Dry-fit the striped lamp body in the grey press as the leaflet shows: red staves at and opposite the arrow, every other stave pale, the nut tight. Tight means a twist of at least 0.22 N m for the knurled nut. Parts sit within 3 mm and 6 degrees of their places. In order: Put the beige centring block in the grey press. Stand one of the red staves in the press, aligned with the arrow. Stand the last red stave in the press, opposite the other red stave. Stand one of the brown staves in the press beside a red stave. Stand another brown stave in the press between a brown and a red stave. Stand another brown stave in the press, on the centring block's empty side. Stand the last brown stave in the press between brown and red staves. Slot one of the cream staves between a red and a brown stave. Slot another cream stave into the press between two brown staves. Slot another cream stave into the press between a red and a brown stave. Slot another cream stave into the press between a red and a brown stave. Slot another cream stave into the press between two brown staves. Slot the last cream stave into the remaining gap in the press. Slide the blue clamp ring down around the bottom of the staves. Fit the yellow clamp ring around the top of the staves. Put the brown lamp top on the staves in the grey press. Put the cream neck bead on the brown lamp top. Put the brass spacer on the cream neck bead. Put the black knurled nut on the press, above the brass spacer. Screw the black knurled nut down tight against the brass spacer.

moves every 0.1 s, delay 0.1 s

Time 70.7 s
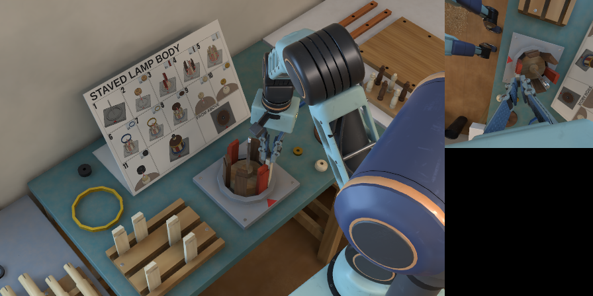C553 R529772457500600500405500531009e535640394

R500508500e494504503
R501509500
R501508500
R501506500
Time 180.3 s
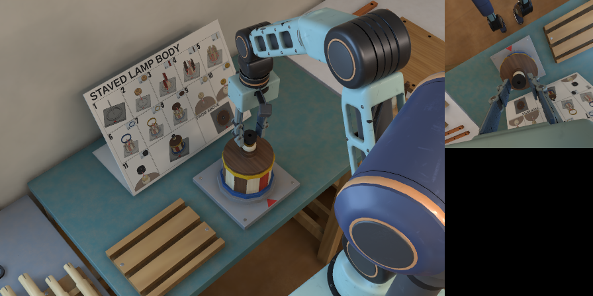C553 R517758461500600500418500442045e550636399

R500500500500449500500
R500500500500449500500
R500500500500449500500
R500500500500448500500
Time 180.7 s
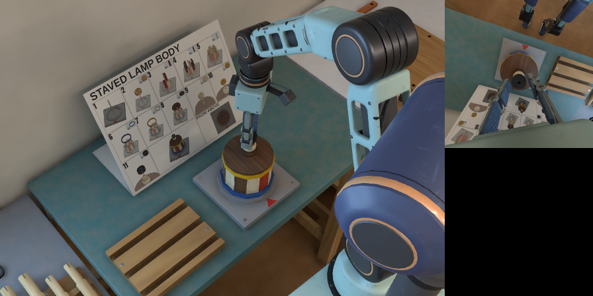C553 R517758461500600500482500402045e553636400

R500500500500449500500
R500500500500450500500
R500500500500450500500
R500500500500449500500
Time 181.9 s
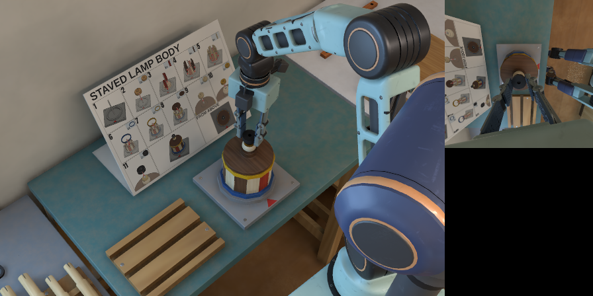C553 R517758461500600500572500430034e557636403

R500500500500551500500
R500500500500551500500
R500500500500551500500
R500500500500551500500
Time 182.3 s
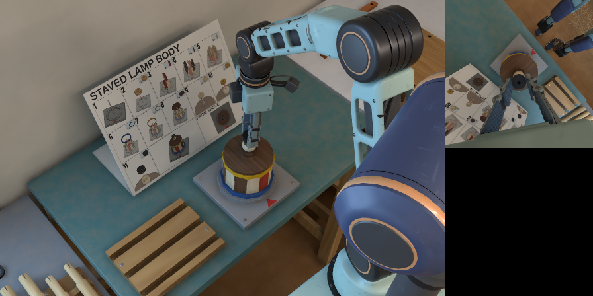C553 R517758461500600500512500401034e555636401

R500500500500552500500
R500500500500552500500
R500500500500551500500
R500500501500551500500
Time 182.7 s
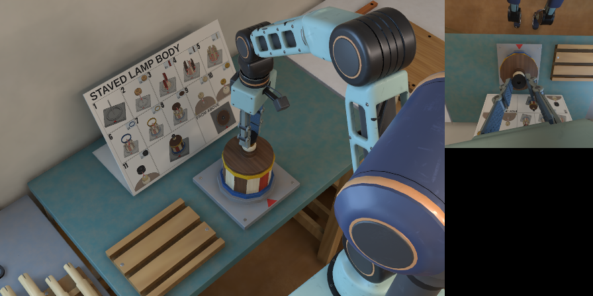C553 R517758461500600500439500421034e552636400

R500500501500552500500
R500500501500551500500
R500500501500551500500
R500500501500551500500
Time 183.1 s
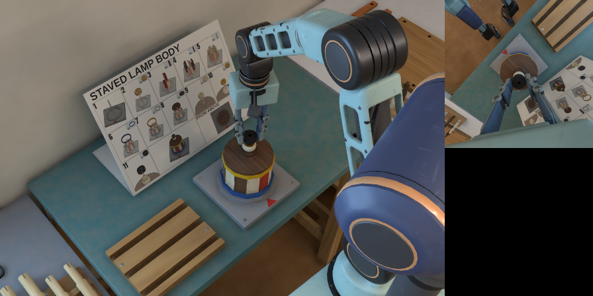C553 R517758461500600500401500486034e549636398

R500500500500551500500
R500500500500551500500
R500500500500552500500
R500500500500552500500
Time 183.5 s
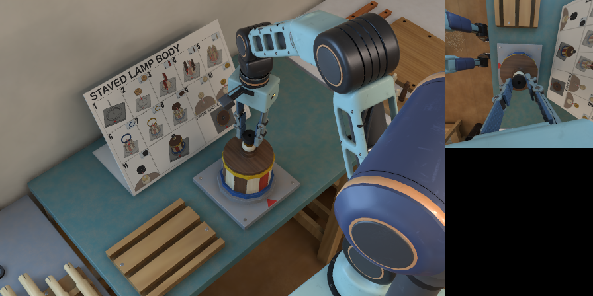C553 R517758461500600499420500560034e546636397

R500500500500551500500
R500500500500550499500
R500500500500551499500
R500500500500551500500
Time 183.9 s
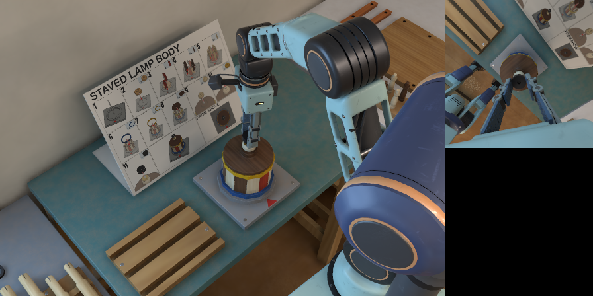C553 R517758461500600500485501599034e542637395

R501500500500551500500
R500500500500551500500
R500501500500550500500
R500500500500542500500
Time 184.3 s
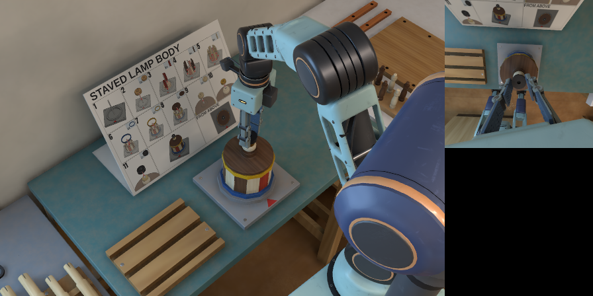C553 R517758461500600500559500581034e539638393

R500500500500533500500
R500500500500519500500
hold
R500500500500501500500
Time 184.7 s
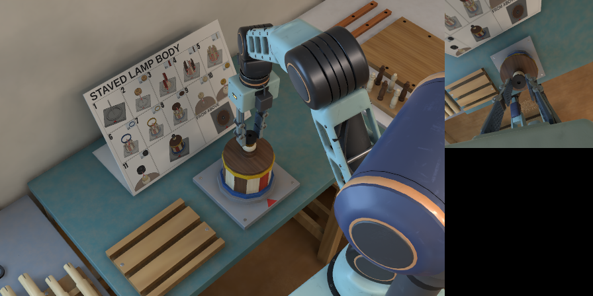C553 R517758461500600500586500551034e535639391

hold
R500500500500497500510
R500500500500484500500
R500500500500470500500
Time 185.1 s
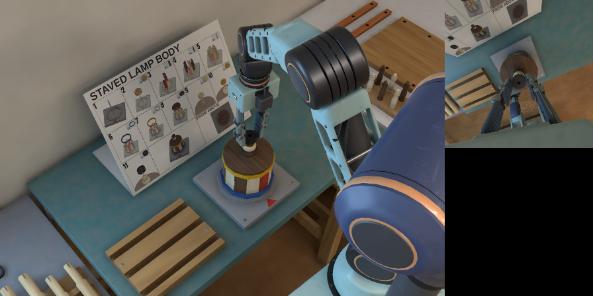C553 R517758461500600500580500559044e536638392

R501500500500459500500
R500500500500452500500
R500500500500450500500
R500500500500448500500
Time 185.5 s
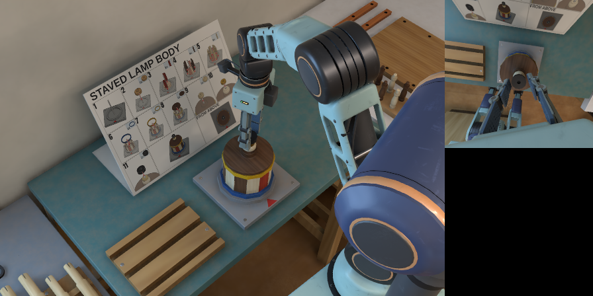C553 R517758461500600500534500594045e539638393

R500500500500448500500
R500500500500449500500
R500500500500449500500
R500500500500449500500
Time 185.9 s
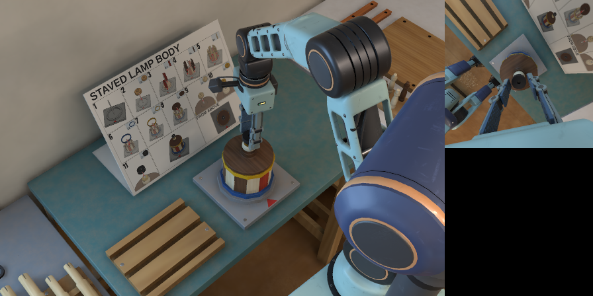C553 R517758461500600500457500590044e543637395

R500500500500449500500
R500500500500449500500
R500500500500450500500
R500500500500449500500
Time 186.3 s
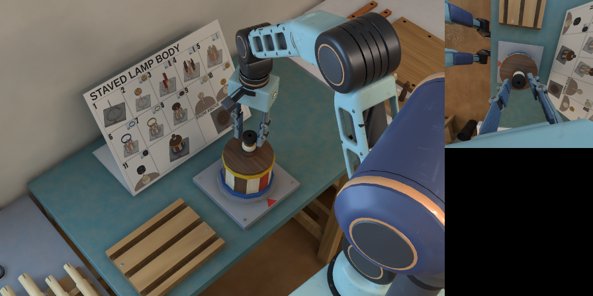C553 R517758461500600500406500535044e546636397

R500500500499449500500
R500500500499449500500
R500500500500449500500
R500500500500448500500
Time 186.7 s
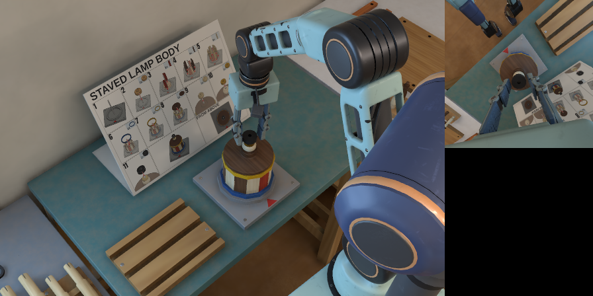C553 R517758461500600499409500459045e549636399

R500500500500449500500
R500500500500449500500
R500500500500449500500
R500500500500450500500
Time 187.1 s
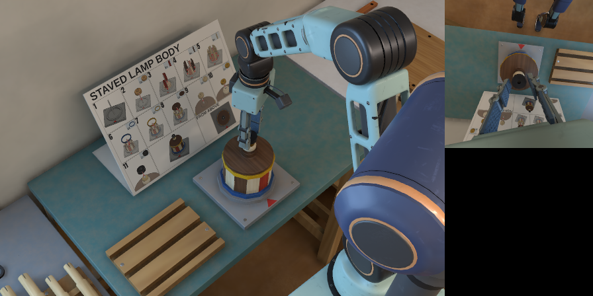C553 R517758461500600500464500407045e552636400

R500500500500449500500
R500500500500449500500
R500500500500449500500
R500500500500449500500
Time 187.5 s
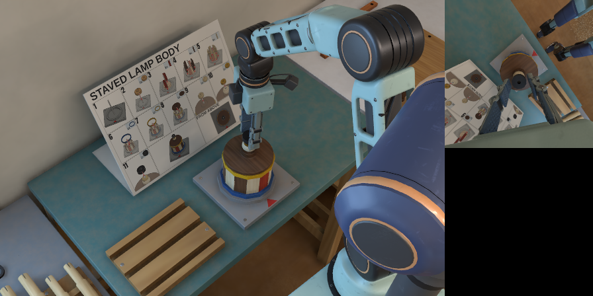C553 R517758461500600500539500408044e555636402

R500500500500449500500
R500500500500450500500
R500500500500457500500
R500500500500469500477
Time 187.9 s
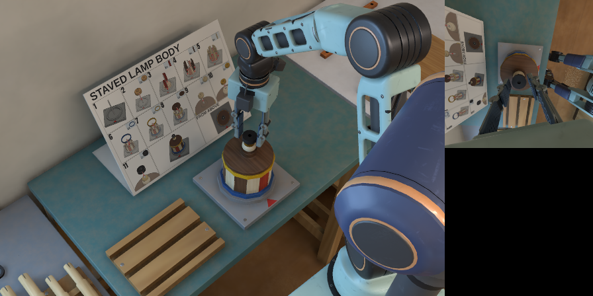C553 R517758461500600500592500460044e558636404

R500500500500497500500
R500500500500524500500
R500500500500541500500
R500500500500549500500
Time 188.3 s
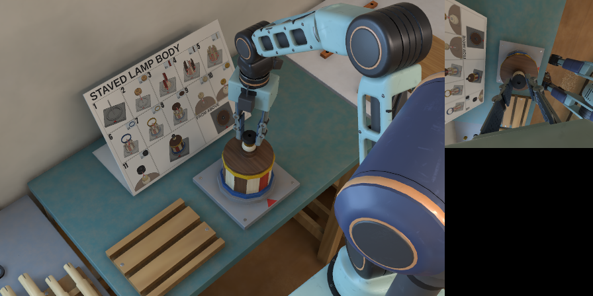C553 R517759461500600500584500446035e558636404

R500500500500551500500
R500500500500551500500
R500500500500551500500
R500500500500552500500
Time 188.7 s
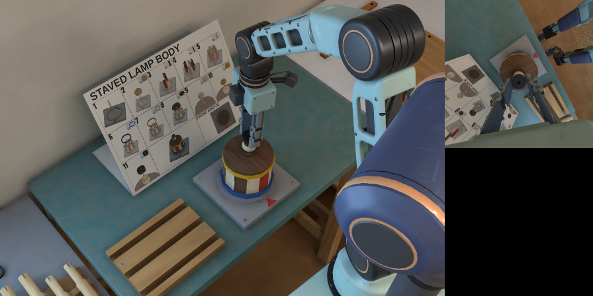C553 R517759461500600499522499402034e555636402

R500500500500552500500
R500500500500551500500
R500500500500551500500
R500500500500551500500
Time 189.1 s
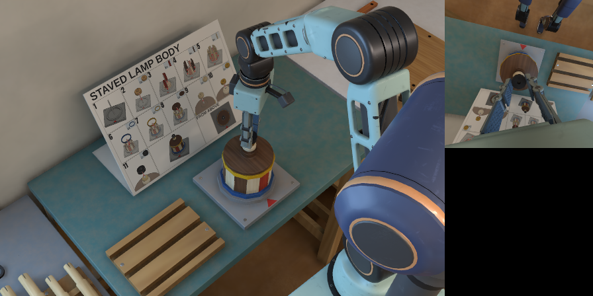C553 R517759461500600500455500410034e553636400

R500500500500551500500
R500500500500551500500
R500500501500551500500
R500500501500551500500
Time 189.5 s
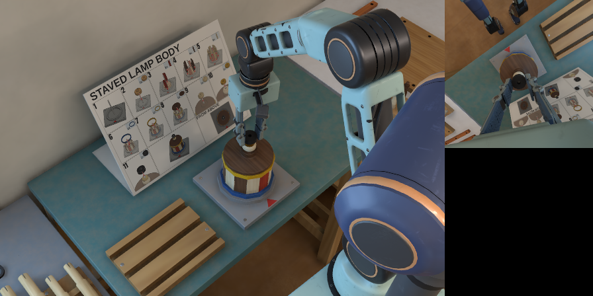C553 R517759461500600500403500477034e549636398

R500500501500551500500
R500500501500551500500
R500500500500552500500
R500500500500552500500
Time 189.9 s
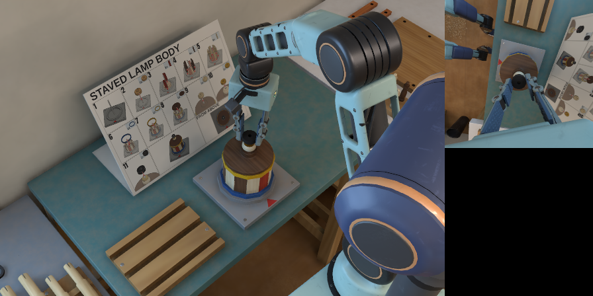C553 R517759461500600499410500543034e547636397

R500500500500551499500
R500500500500551499500
R500500500500551500500
R500500500500551500500
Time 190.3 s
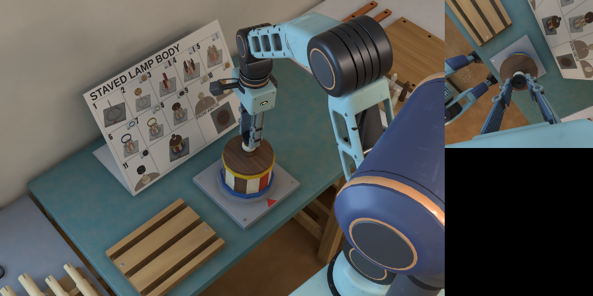C553 R517759461500600500466500594034e544637396

R500500500500551500500
R500500500500551499500e486503495
R500500500500551499500
R500500500500550500500
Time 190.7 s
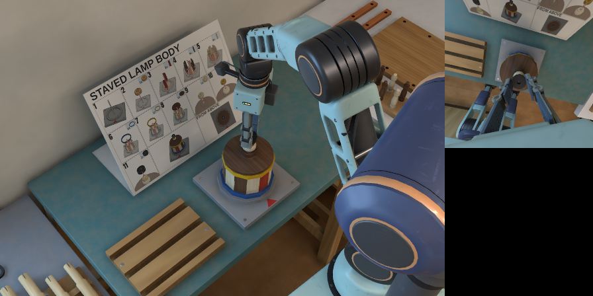C553 R517759461500600500550500586034e538638393

R500500500500543500500
R500500500500534500500
R500500500500519500500
R500500500500506500500
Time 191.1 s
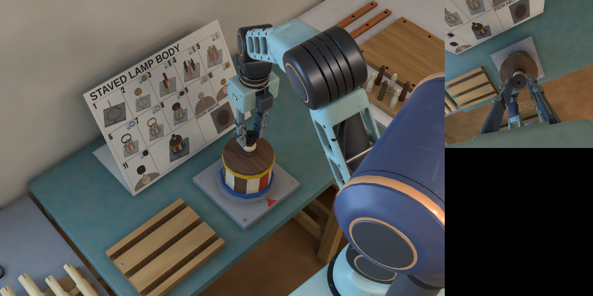C553 R517759461500600500586500552034e535639391

hold
hold
R500500500500484500510
R500500500500468500500
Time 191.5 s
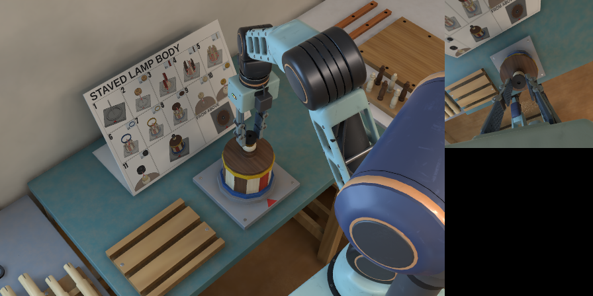C553 R517759461500600500584500554034e535639391

R500500500500458500500
R500500500500452500500
R500500500500449500500
R500500500500449500500
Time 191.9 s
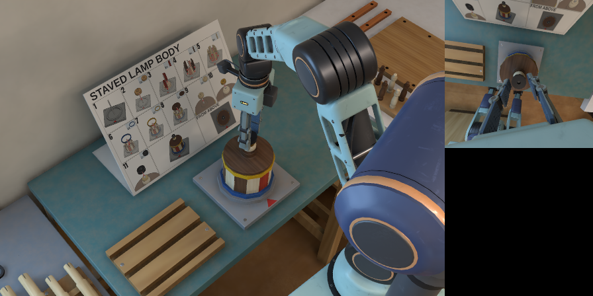C553 R517759461500600500533500594045e538638393

R500500500500449500500
R500500500500449500500
R500500500499449500500
R501500500499449500500
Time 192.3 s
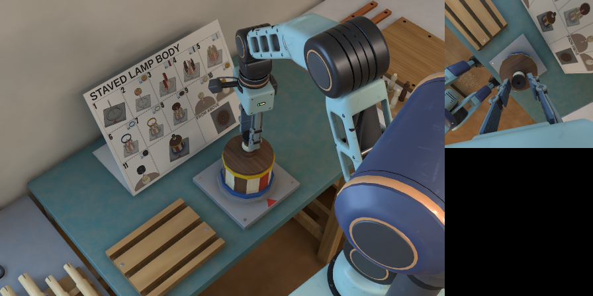C553 R517759461500600500457500590045e542637395

R501500500500449500500
R500500500500449501500
R500500500500449500500
R500500500500449500500
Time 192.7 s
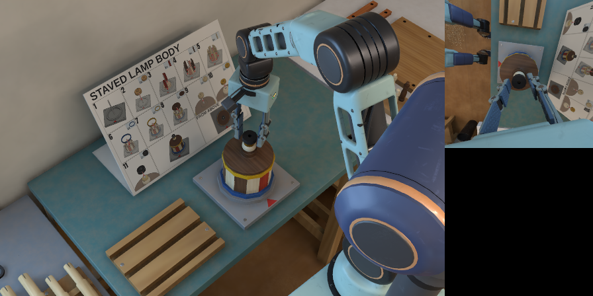C553 R517759461500600500406500535045e546636397

R500500500500449500500
R500500500500449500500
R500500500500448500500
R500500500500449500500
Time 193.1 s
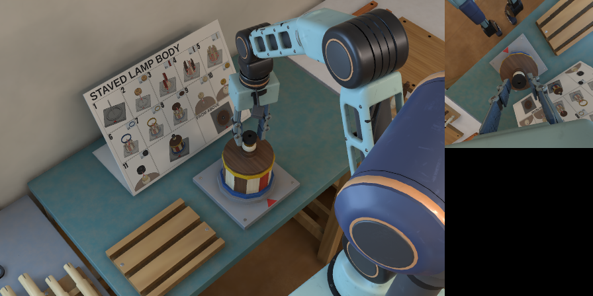C553 R517759461500600500409500459045e549636399

R500500500500449500500
R500500500500449500500
R500500500500449500500
R500500500500449500500
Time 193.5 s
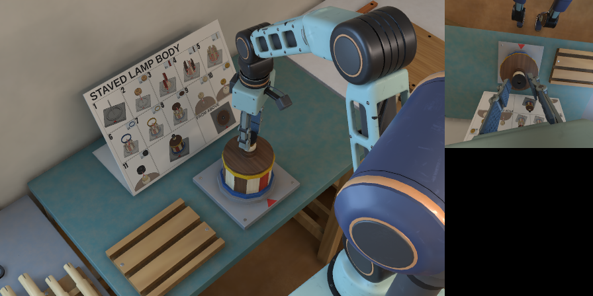C553 R517759461500600500464500407045e552636400

R500500500500450500500
R500500500500449500500
R500500500500449500500
R500500500500449500500
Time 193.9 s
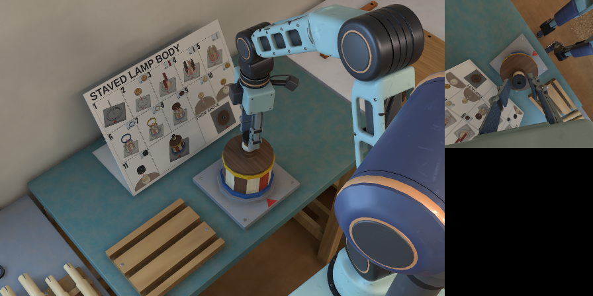C553 R517759461500600500539500408045e555636402

R500500500500449500500
R500500500500450500500
R500500500500457500500
R500500500500469500477
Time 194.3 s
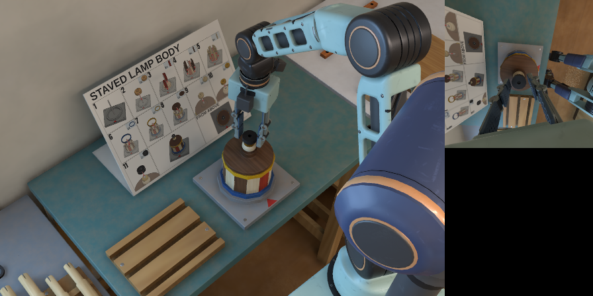C553 R517759461500600500592500460045e558636404

R500500500500496500500
R500500500500524500500
R500500500500541500500
R500500500500549500500
